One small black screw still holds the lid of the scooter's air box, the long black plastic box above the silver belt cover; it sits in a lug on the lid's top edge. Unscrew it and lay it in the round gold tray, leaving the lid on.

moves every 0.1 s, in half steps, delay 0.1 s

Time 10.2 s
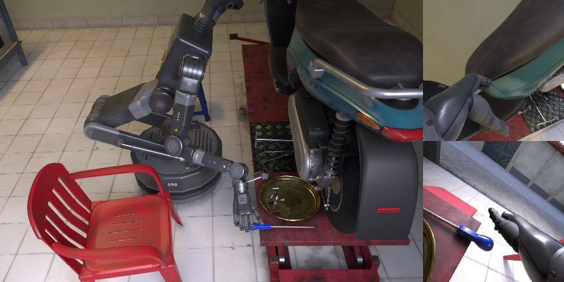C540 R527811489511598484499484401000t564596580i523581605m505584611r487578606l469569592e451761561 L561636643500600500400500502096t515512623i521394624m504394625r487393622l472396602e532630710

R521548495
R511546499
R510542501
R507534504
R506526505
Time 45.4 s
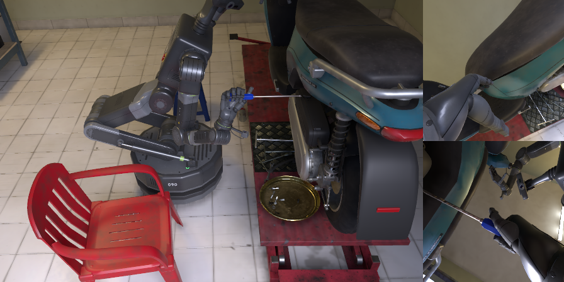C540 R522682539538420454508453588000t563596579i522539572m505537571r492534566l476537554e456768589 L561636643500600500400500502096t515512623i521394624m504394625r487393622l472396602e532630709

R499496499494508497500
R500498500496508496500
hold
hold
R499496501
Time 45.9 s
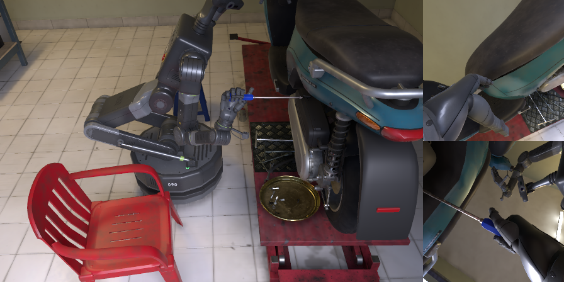C540 R521682538534418455511456589000t563596578i522539572m505537571r492534567l476537554e458768590 L561636643500600500400500502096t515512623i521394624m504394625r487393622l472396602e532630709

R499494501
R497492503
hold
R497494503
hold
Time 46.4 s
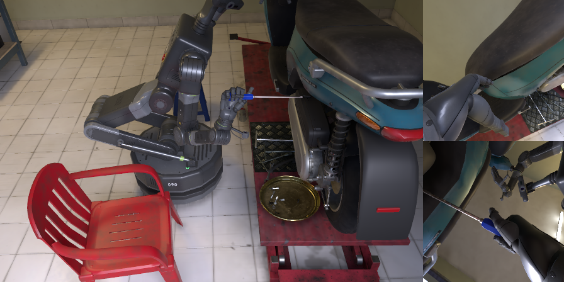C540 R521681538534418455511456589000t563596578i522539572m505537571r492534567l476537554e458768589 L561636643500600500400500502096t515512623i521394624m504394625r487393622l472396602e532630709

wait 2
R503496503
R506496503
R509496502
R507496504493500499500
R505490515459500504500e505494437
R506488527421500507500
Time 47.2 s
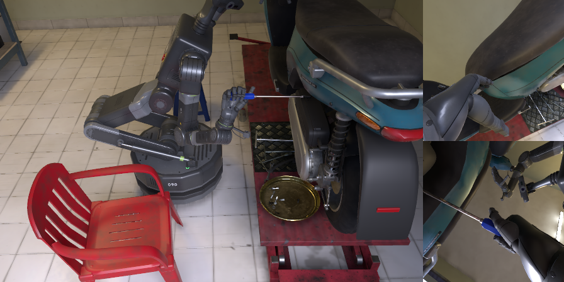C540 R522681539534417456511457590000t563596578i522539572m505537571r492534566l476537554e459768588 L561636643500600500400500502096t515512623i521394624m504394625r487393622l472396602e532630709

R506488535396500509500
R505494537390500509500
R505500539389500508500
R505506539389500508500e498424361
R506514535389500508500e503418377
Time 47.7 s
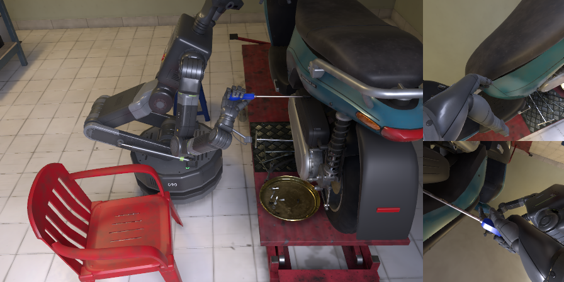C540 R523679549536411527511533594000t563596578i522539572m505537571r492534566l476537554e457759556 L561636643500600500400500502096t515512623i521394624m504394625r487393622l472396602e532630709

R505520531390500509500e486404383
R506526527387500509500e468388391
R504530522387500509500e456372402
R504530514387500509500e457368419
R503534508389500511500e465368434
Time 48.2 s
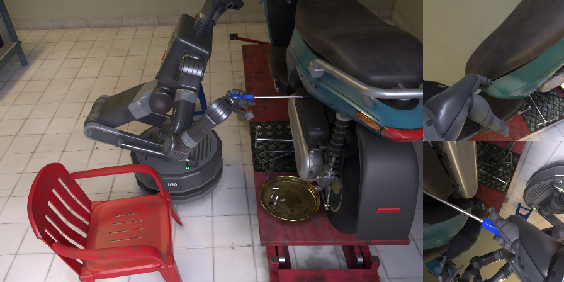C540 R523687558538468587510595531000t563596578i522539572m505537571r492534566l476537554e454736530 L561635643500600500400500502096t515512623i521394624m504394625r487393622l472396602e532630710

R503534503389500511500e477374447
R501536496389498511500e489384458
R501534487389498511500e505396464
R502528483394498510500e517404469
R502516489430500507500e513440479
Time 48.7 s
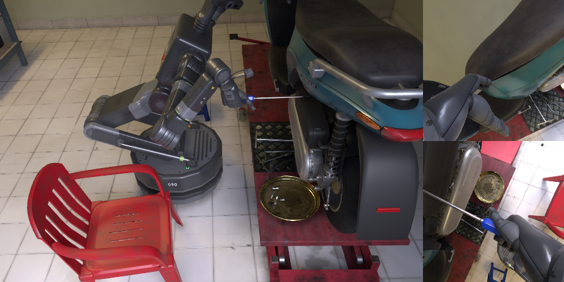C540 R523700558538551578507582443000t563596579i522539572m505537571r492534566l476537554e449708517 L561636643500600500400500502096t515512623i521394624m504394625r487393622l472396602e532630710

R503504494466500502500
hold
hold
hold
R497496503
R493494505507498501500e486496504
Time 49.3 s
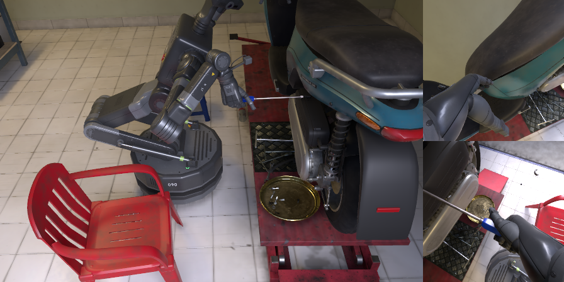C540 R523703555538572558507560420000t563596579i522539572m505537571r492534566l476537554e450701515 L561636643500600500400500502096t515512623i521394624m504394625r487393622l472396602e532630709

R492484512547498499500e461510516
R494470519590500492500
R497458519618500488500l501500501
R498454511625500489500l501501501
R499452501625500489500e464566540
